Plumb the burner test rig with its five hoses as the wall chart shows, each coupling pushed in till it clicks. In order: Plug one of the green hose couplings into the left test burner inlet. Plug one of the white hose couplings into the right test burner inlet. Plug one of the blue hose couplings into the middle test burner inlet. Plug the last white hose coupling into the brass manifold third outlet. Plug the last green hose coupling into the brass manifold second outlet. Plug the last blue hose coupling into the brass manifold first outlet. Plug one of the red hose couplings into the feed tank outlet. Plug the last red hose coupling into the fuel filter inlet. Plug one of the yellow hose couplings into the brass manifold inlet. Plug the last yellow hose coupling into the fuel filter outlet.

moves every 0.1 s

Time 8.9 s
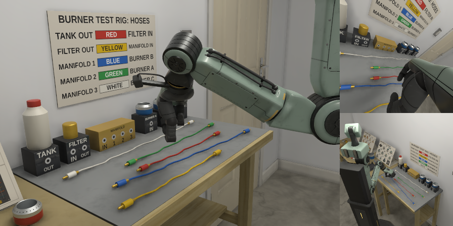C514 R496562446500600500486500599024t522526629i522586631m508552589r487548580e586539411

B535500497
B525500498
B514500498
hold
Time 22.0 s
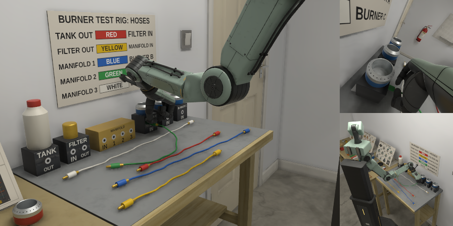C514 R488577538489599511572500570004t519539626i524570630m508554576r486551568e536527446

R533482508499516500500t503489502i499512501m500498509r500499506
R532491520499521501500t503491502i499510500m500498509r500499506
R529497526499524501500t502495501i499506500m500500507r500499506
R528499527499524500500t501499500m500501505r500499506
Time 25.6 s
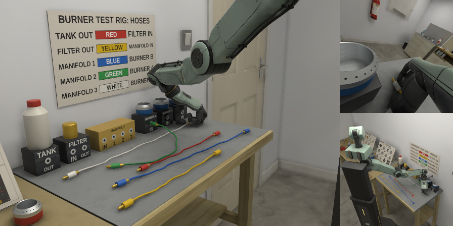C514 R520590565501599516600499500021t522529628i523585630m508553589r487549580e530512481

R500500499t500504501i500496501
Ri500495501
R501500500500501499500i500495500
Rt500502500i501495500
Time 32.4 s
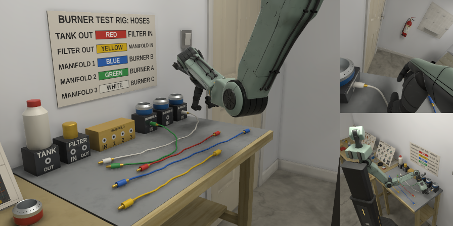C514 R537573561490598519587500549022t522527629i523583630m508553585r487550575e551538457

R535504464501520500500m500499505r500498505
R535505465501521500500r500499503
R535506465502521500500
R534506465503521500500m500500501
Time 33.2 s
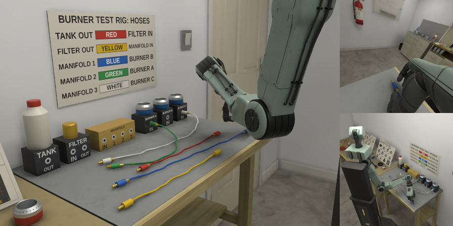C514 R566578532503596529600499491021t522528628i523584630m508552590r487548579e561547437

R518511482498511499500
R510511490497506500500
R504507496498503500500
hold
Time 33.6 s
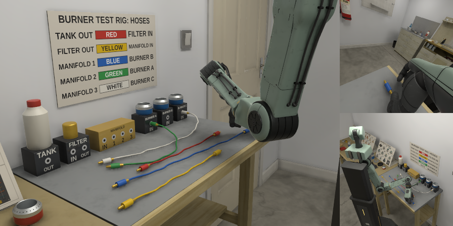C514 R570582528506596526599499483021t522528628i523584630m508552590r487548579e563548435

hold
R501501505497500500500i500501500
R502502510494500500500
R502508512493500501500
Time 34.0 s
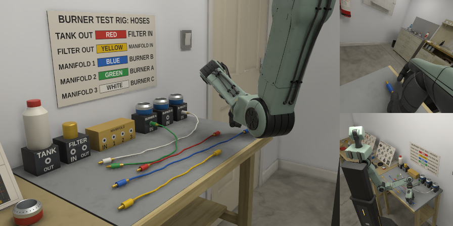C514 R571583530505598520599498483021t522528628i523585630m508552590r487548579e562547439

R503513512493500501500
R502513508495500500500
R500510502
R500507499
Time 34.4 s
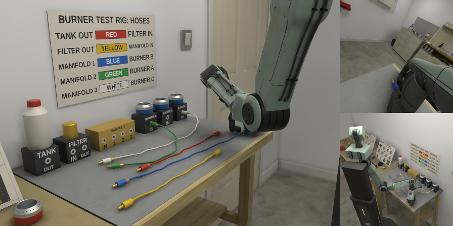C514 R571589533505599514599497483021t522528628i523585630m508552590r487548579e561545444

R500504499
hold
hold
hold
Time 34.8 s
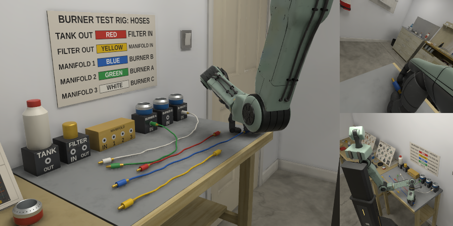C514 R571589533505599514599497483021t522528628i523585630m508552590r487548579e561545444

Rt500503500i500497500
R500500500500501500500t500505500i500495500
hold
Ri501495500
R500499500500501500500i501495500
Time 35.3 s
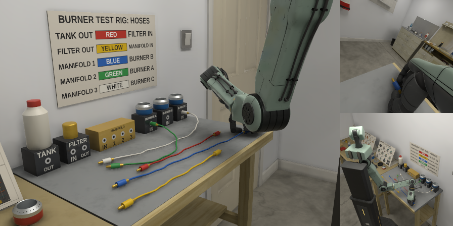C514 R571589533505599514598497482014t522533628i523580630m508552590r487548579e561545444

Rt500501500i501495500
Rt500502500i500495500
R500500500500501500500t500503500i500495500
Rt500504500i500495500
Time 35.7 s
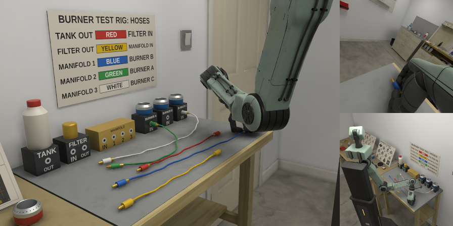C514 R571589533505599514598497481009t522535629i524574631m508552590r487548579e561545444

Ri500499500
R500501499500501500500t500499500
Rt501508496i502491495m500500498r500500499
R500500500t502517492i504482490m500499496r500500496
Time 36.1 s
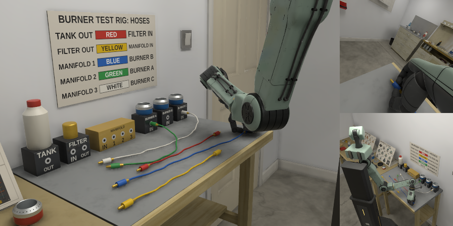C514 R571589533506599514598497480005t522537628i524571630m508552589r487548579e561545445

R500498500t503524487i505477485
R500492500503500500500t503521489i503481488m500500496r500500496
R498484500506499499500t503523488i502479487m500500496r500500497
R490475502507494499500m500500496r500500497
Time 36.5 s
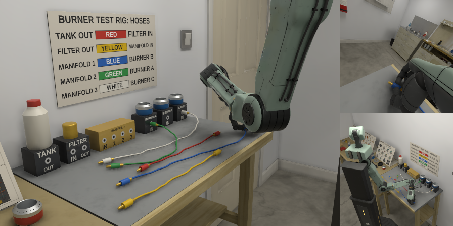C514 R571586533506598519598498480000t522541627i525568630m508552584r487548574e561545443

R479470505507488499500t504522488i504478486m500500496r500501497
R470477508502483500500i504478485m500500496r500501497
R463486510497479501500
R460493511495477500500t505522487m500500497r500501497
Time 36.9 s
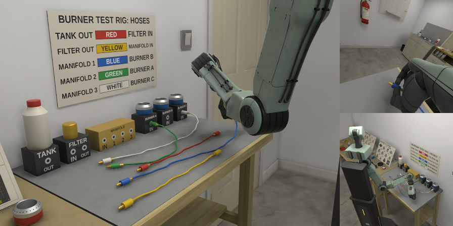C514 R558575536501597523600498505000t521542628i525568630m508552579r487549571e559545441

R460497511495477500500
R460499511496477500500i505478484m500501498r500501498
R460501510496477500500r500501498
R460504510498477500500
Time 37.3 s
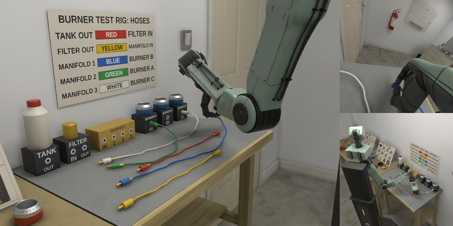C514 R540575541495599514592499539000t521542628i525568630m508553577r486551568e554544444

R459506512499477501500m500501499r500501499
R458507514499478501500
R459508515500481501500
R463509516501486502500
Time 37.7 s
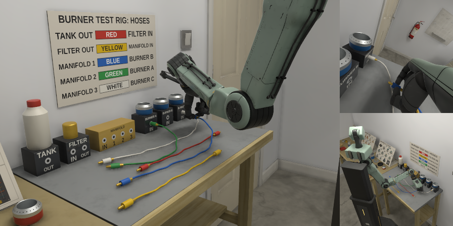C514 R522578547491599510575500566000t522542627i524568630m508554576r486552567e550542446

R467508517501490502500
R474507515500494501500
R481505512
R487504509501499501500
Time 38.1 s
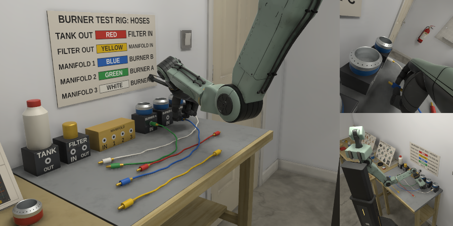C514 R510581553489599509568500574000t522542627i524568630m508554576r486552567e545539451

R490503507
R494501505
R497500503
hold
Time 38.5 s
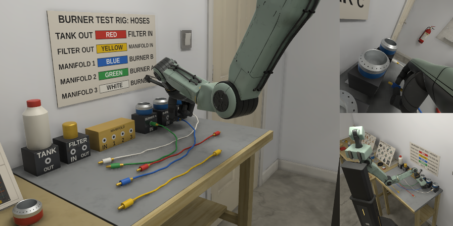C514 R507582555489599510567500574000t522542628i524568630m508554576r486552567e543538453

R499500500
hold
R500500500
hold
R498500501500499500500
R495500503500497500500
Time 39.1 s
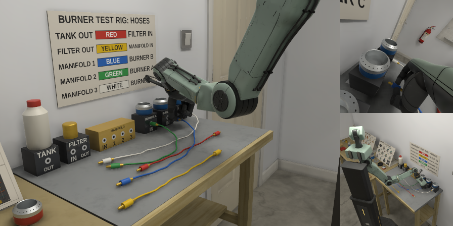C514 R506582556489599510567500574000t522542628i524568630m508554576r486552567e543537454

R493499505501497501500
R492499506501497501500
R491499506
R493499505
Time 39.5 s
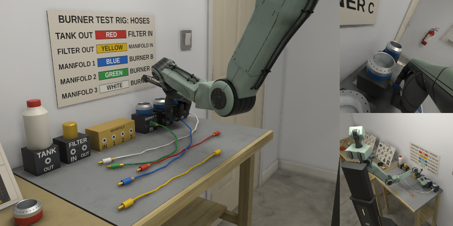C514 R502582558487599510564500577000t522542628i524568630m508554576r486552567e541536455

R495500503
R496500502
R497500502
hold
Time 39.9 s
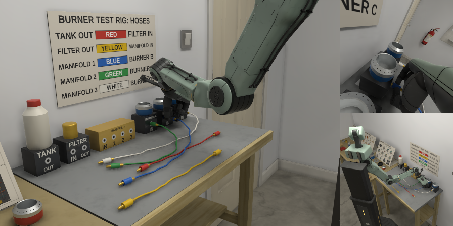C514 R501582559487599510564500577000t521542627i524568630m508554576r486552567e541535456

hold
R497500502500501500500
R496499503500503500500
R494499504500504500500
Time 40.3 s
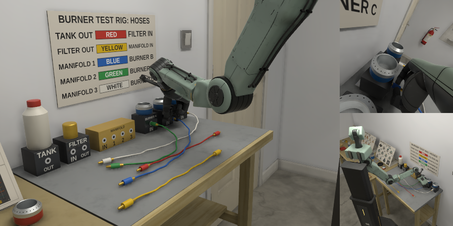C514 R501582559487599511565500576000t521542628i524568630m508554576r486552567e540535457

R494500505500504500500t506522488
R493499505501503500500
R492499506501502500500
R491499507500501501500
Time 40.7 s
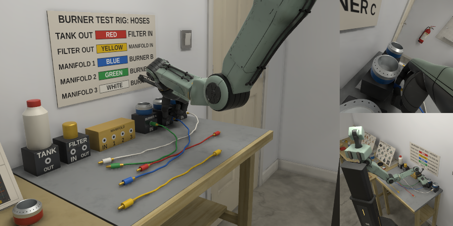C514 R500582560488599512569500572000t520542627i524568630m508554576r486552567e538533458

R490498508500501501500t505522487
R490498508
hold
hold
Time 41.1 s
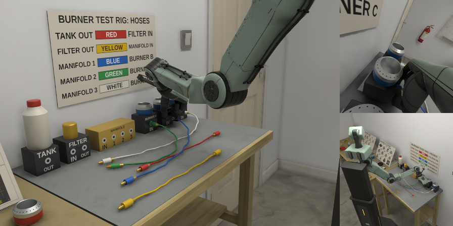C514 R499582561488599511570500572000t518542627i524568631m508554576r486552567e537532460

hold
R497499502t505516491i504482488
R500499500t502506498i501493497
Rt500499500i500501500
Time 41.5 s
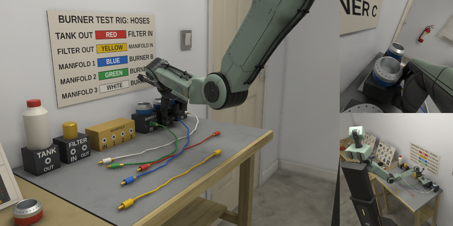C514 R499582561487598512569500572000t518542627i524568631m508554576r486552567e538533459

R500498499
R505492495t500499500
R509485490500499499500t500499500i500500499
R506481479500493499500t500497500i500502500
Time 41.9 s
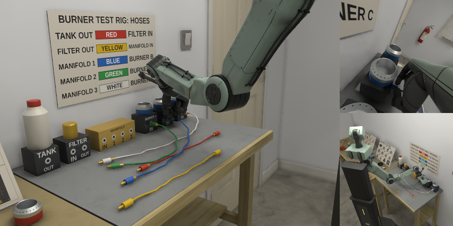C514 R501579559488599512569500572001t518541627i524570631m508554576r486552567e539534457

R501481468500486500500t502493501i499508500m500499505r500498504
R493486462499480500500t503490501i499511500m500499507r500499506
R485493461499477500500t503490502i499510499m500500507r500499506
R480499461500475500500t502495501m500500507r500499507
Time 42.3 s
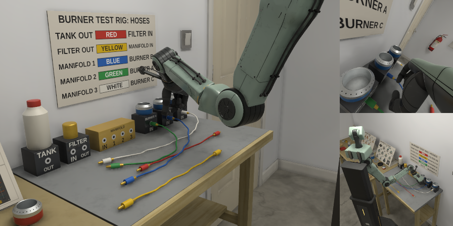C514 R498572543485599508547500588016t521531628i523580630m508553582r487550573e546542445

R477501462500474500500m500500507r500499506
R477502462500475500500r500499505
R477503462500475500500r500499503
R476503463499474500500
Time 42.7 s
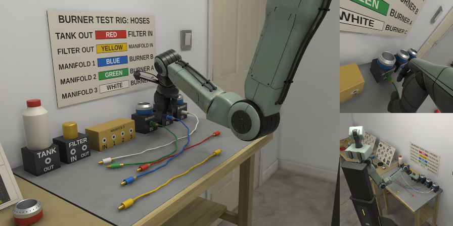C514 R488573526484599503510499600018t522530629i523582630m508553589r487549579e552546433

R476503463499474500500
R476503463500474501500
R476504462500474501500
R476504462499475500500
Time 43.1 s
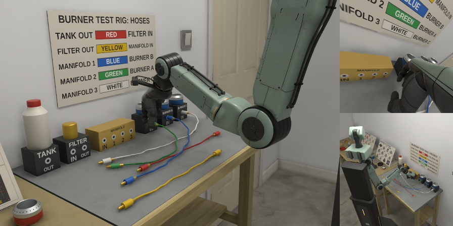C514 R478574510485599497471499596018t522530629i523582630m508553589r487548580e556548427

R475504463499475500500
R475505463499474501500
R475505462499474501500
R475505462500475501500
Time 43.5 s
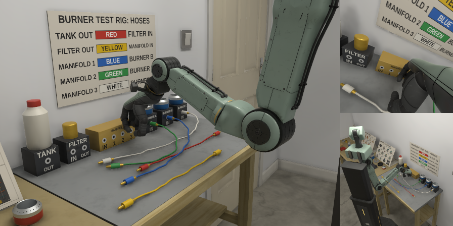C514 R467576493488599491437499577018t522530629i523582630m508553589r487548580e557549424

R475505463500475501500
R477507465499476501500
R480509469499479501500
R485510477499484501500
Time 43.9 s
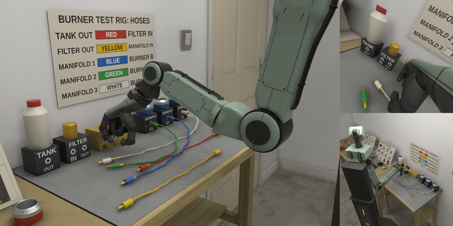C514 R457579478491599488414498551018t522530629i523582630m508553589r487548580e556549423

R491510486499490500500
R495507493
R498503498499499501500
R500500500
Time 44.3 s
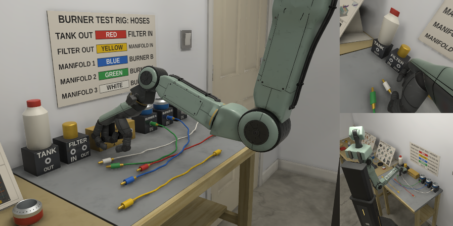C514 R454582474492599486410499543018t522530629i523582630m508553589r487548580e555549424

hold
R500500499500500500500t500499500i499501501
R498501496500498500500i499502501
R496502492500496500500i500502500
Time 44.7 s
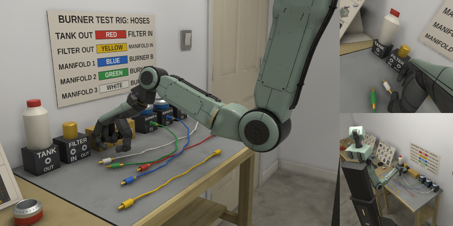C514 R454582473492599486409498542019t522529629i523583631m508553589r487548580e555549424

R494507489501495500500
R493514488501494500500
R496515491500496500500
R498512497
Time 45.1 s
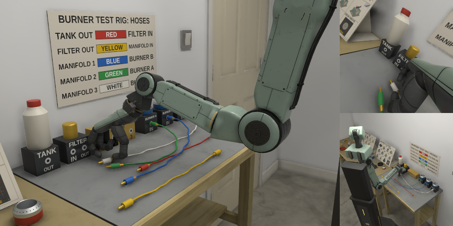C514 R452587468493599486406498535020t522529629i523584630m508553589r487548580e555549423

R500508499
R500504500
R500502500
hold
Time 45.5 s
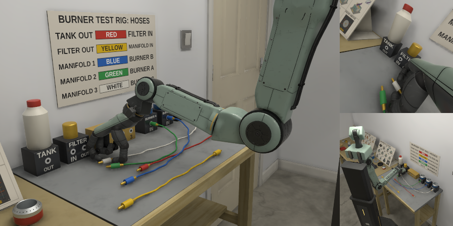C514 R452589468493599486406498535020t522529629i523584630m508553589r487548580e556549423

Rt501499500
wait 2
Rt500503500i500497500
Rt500505500i500495500
R500500500500501500500
Ri501495500
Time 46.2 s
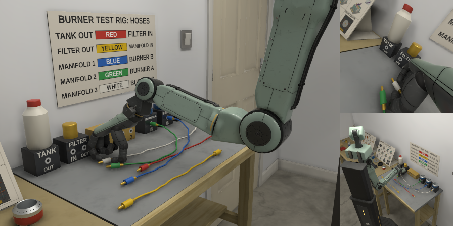C514 R452589468493599486406498535015t523532629i523580630m508553589r487548580e556549422

Ri501495500
Rt500501500
R500500500500501500500t500502500i500495500
Rt500503500i500495500
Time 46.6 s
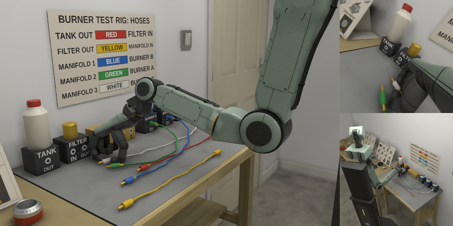C514 R452589468493599486407498536010t522534629i524575630m508553589r487548580e556549422

Rt500504500
R500500500500501500500t500504500i501495500
Rt500499500i501495500
R500498500t500503498i501496498r500500499
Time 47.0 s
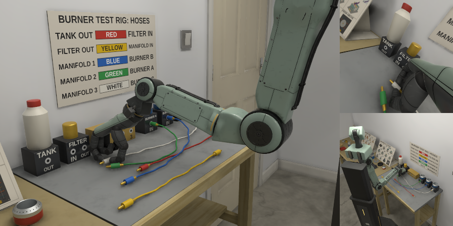C514 R452589468493599486407498537005t522537629i524570631m508553589r487548580e556549422

R500490500t501513493i502488492m500500497r500500497
R501480501500502500500t503524487i504482487m500500496r500500496
R507474506500510501500t503523487i504481487
R513474511501519501500t503523488i504479487m500500496r500500496
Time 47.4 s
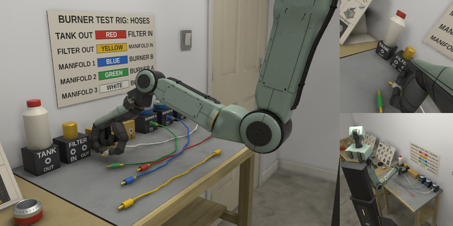C514 R453582469491599487410498544000t522541626i525568629m508553586r487548576e556549422

R516480515501524501500t503523489m500500496
R517488516501527501500i504478486r500500497
R518494517501528501500m500500496r500501497
R518496517501529501500
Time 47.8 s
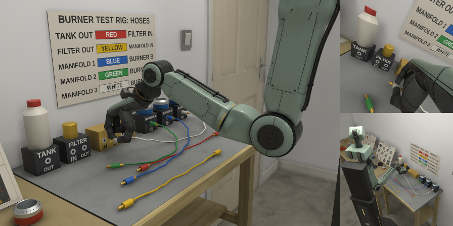C514 R460575477485599493434495575000t522542627i525568630m508553581r487548572e561550418

R518498517502529501500m500500496r500501497
R517498517502528500500
R517500517502528500500i505477484m500501497r500501497
R517501517502529500500
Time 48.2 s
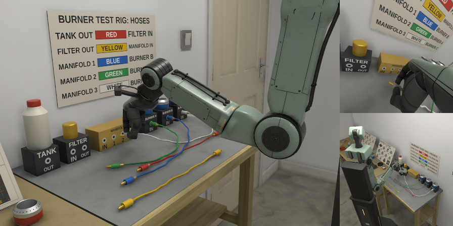C514 R468574485482598502472493596000t522542627i525568630m508553577r487550569e562550417

R517503517502529499500
R517503517502528499500t504521488r500502499
R517504517502528499500
R516505518502529499500
